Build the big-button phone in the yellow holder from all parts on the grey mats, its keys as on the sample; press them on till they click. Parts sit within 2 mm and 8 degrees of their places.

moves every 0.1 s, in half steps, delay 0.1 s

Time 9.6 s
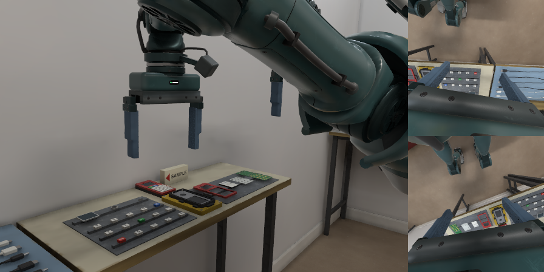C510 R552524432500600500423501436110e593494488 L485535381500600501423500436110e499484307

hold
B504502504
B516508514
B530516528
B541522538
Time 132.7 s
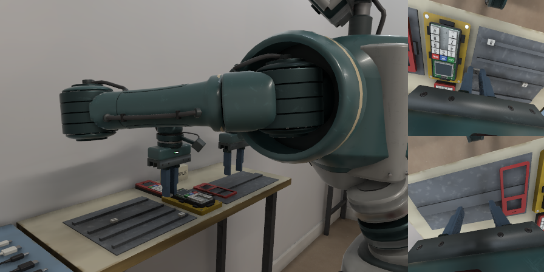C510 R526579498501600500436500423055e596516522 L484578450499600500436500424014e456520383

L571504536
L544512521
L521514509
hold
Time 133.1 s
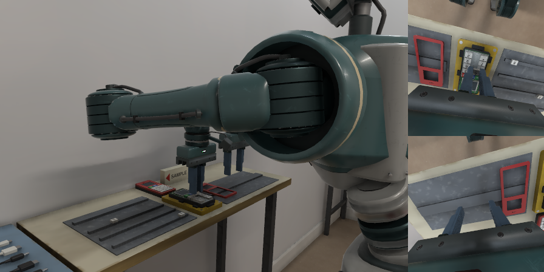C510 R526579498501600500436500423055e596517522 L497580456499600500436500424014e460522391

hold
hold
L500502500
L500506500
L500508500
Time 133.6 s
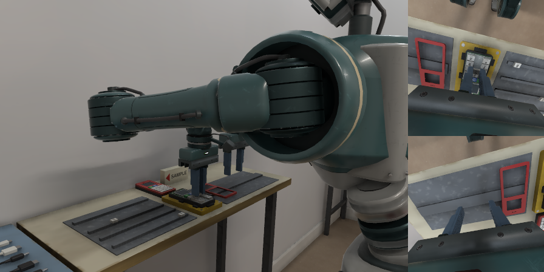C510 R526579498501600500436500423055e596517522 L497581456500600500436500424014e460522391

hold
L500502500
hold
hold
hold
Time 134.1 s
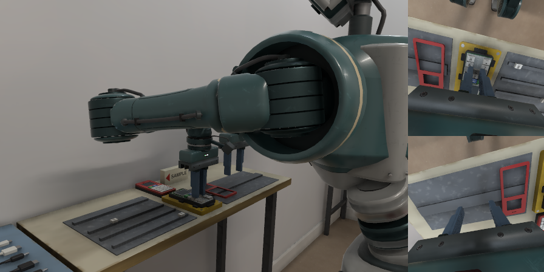C510 R526579498501600500436500423055e597517522 L497582456500600500436500424014e460523391

L498500501500500500515
L498500501500500500507
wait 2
L500498500
L500492500
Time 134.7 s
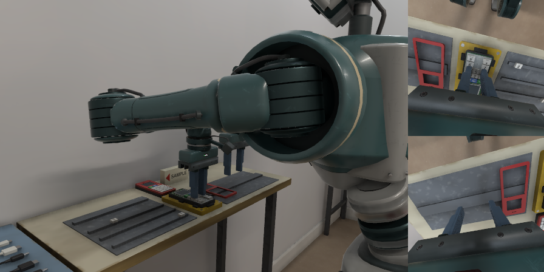C510 R526579498501600500436500423055e597517522 L497582456500600500436500424021e460523391

L496492493
L486496483
L485504481
L491510489
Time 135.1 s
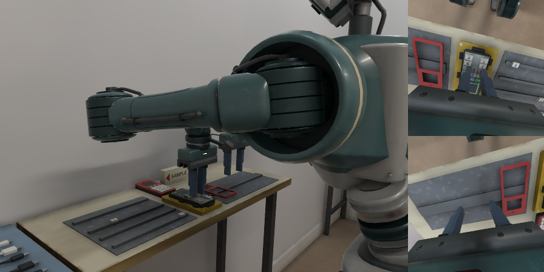C510 R526579498501600500436500423055e597517522 L495580454500600500436500423021e459522388

L498516497
L500518500
L500520500
hold
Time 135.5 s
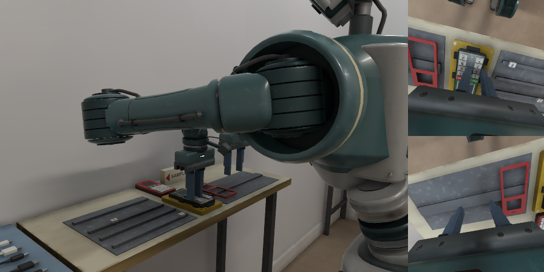C510 R526578498500600500436500423055e596516522 L495582453500600501435501424021e459523388

L500510500
L500496500
L496490489e495484496
L488490470e487486473
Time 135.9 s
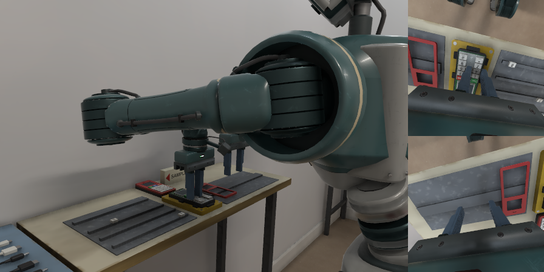C510 R526579498501600500436500423055e597517522 L494581452500600500435500424021e458522387

L479496447
L474500430
L475506427
L477512439
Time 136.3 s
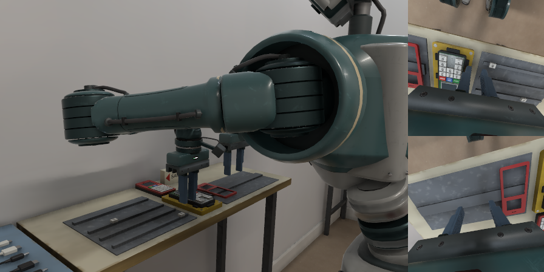C510 R526579498501600500436500423055e597516522 L490581439500600501436500424021e454521374

L484518459
L494524481
L500520496
L500510500
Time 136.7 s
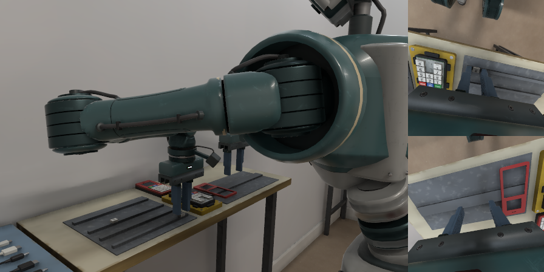C510 R526579498501600500436500423055e597516522 L488585434500600500436500424021e453523368

hold
hold
L500500500500500500489
hold
hold
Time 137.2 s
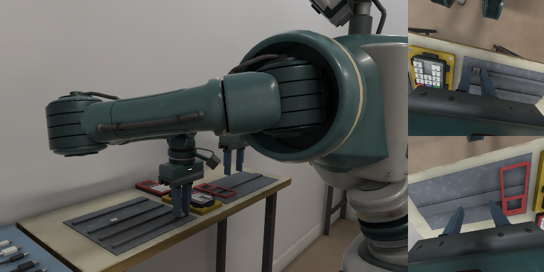C510 R526579498501600500436500423055e597516522 L488585434500600500436500424014e453523368

hold
L502488503
L505464509500500500496
L517458530500500500505e503474537
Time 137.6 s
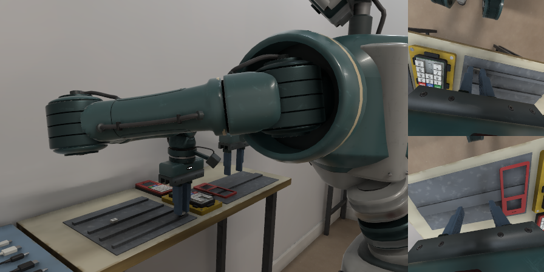C510 R526579498501600500436500423055e596516522 L488582435500600500436500424014e453522369

L534472559
L546490577
L547496579
L537504562
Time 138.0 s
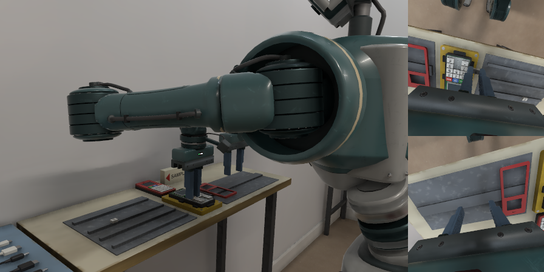C510 R526579498501600500436500423055e596517522 L497578451500600500436500424014e457520386

L524512539
L511514519
L503508505
hold
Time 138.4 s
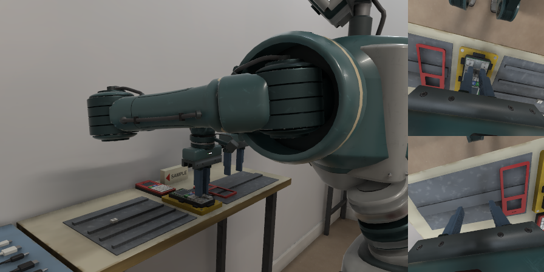C510 R526579498501600500436500423055e596517522 L499580455500600500436500424014e460522391

hold
L500500500
L500502500
L500504500
L502506499
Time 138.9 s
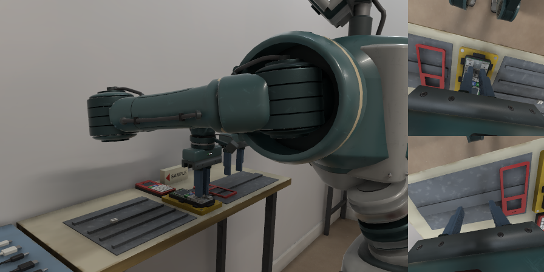C510 R526579498501600500436500423055e597517522 L499581454500600500436500424014e460522391

L500506500
L500504500
hold
hold
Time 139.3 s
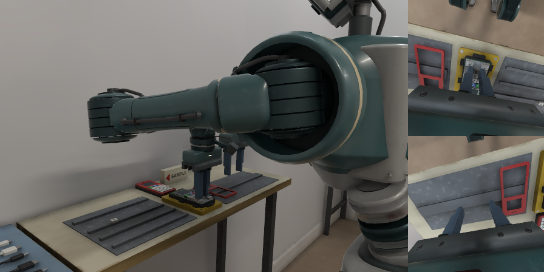C510 R526579498501600500436500423055e597517522 L500582454500600500436500424014e460523391

L500500500500500500515
L500500500500500500507
hold
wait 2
L500496500
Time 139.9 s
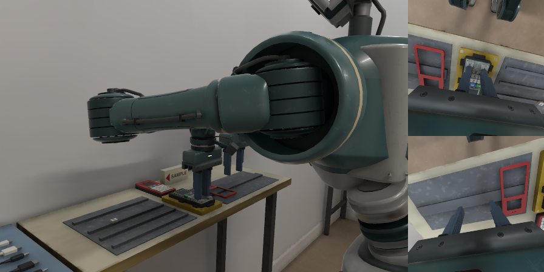C510 R526579498501600500436500423055e597517522 L500582454500600500436500424021e460523391

L499492498
L490494490
L482500480
L487506485
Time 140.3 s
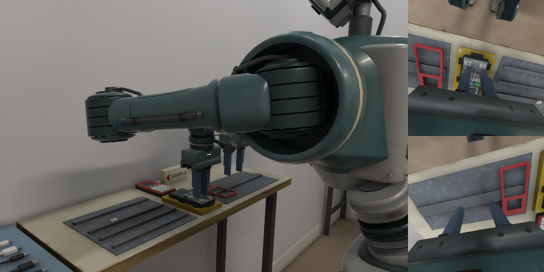C510 R526579498501600500436500423055e597517522 L498581452500600500436500424021e459522388

L496512493
L500518500
L500518500
L500518500
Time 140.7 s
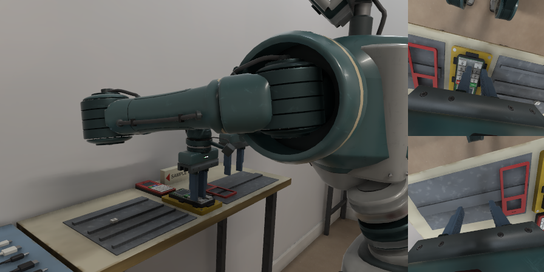C510 R526578498500600500436500423055e596517522 L497582451500600501435500424021e459523387

L500516500
L500504500
L496490498
L479488487
L456492475e484484463
